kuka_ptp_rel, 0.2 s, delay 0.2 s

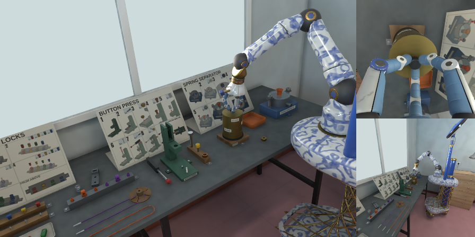R joints 24 39 67 111 -51 51 102, 481 203 176, 18 7 -98, 81 -57 11, 17, tips 0 -17 146, 13 7 145, -16 8 146. Torso joints 529. Base. Camera -393 1140 828, 72 -50 -47, -61 -78 -11

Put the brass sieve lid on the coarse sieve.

PTP_REL {A1 0.15, A2 -0.17, A3 0.21, A4 -0.06, A5 0.25, A6 0.16, A7 -0.17}
GRIP(23.2)
SET_thumb({thumb_x 0.0, thumb_y -2.8, thumb_z -0.6})
SET_index({index_x 2.1, index_y 1.6, index_z 0.0})
SET_middle({middle_x -2.7, middle_y 1.9, middle_z -0.3})
